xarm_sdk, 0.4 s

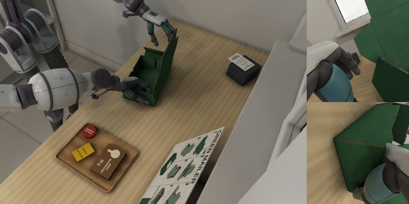R 652 -70 37, 83 -5 -56, -4 99 -14, 4, tips 18 51 153, 30 77 153, 6 75 153. L 595 266 110, 45 -21 -87, -89 3 -46, 66, tips 21 -15 153, 30 -101 155, 6 -101 155. Base. Camera 945 -738 928, -23 59 -78, 92 39 2
right.set_servo_cartesian([652.3, -70.5, 37.3, -165.6, 54.7, -165.9])
right.set_gripper_position(31)
right.move_thumb(18.4, 51.3, 152.8)
right.move_index(29.7, 77.1, 153.2)
right.move_middle(5.9, 75.0, 153.0)
left.set_servo_cartesian([595.2, 266.3, 109.8, -151.9, -10.1, -97.4])
left.set_gripper_position(472)
left.move_thumb(21.1, -14.6, 153.1)
left.move_index(30.1, -101.0, 154.8)
left.move_middle(5.6, -101.2, 154.7)
base.move(0.0, 0.0, 0.0)

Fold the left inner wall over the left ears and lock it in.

right.set_servo_cartesian([650.9, -73.7, 22.8, -163.3, 59.1, -162.5])
right.set_gripper_position(0)
right.move_thumb(22.5, 73.2, 144.3)
right.move_index(29.3, 65.8, 149.4)
right.move_middle(5.8, 70.0, 151.0)
left.set_servo_cartesian([592.8, 260.5, 86.3, -151.6, -10.8, -100.1])
left.set_gripper_position(473)
left.move_thumb(21.0, -14.6, 152.9)
left.move_index(29.5, -101.6, 154.8)
left.move_middle(5.6, -101.1, 154.8)
base.move(0.0, 0.1, 0.0)
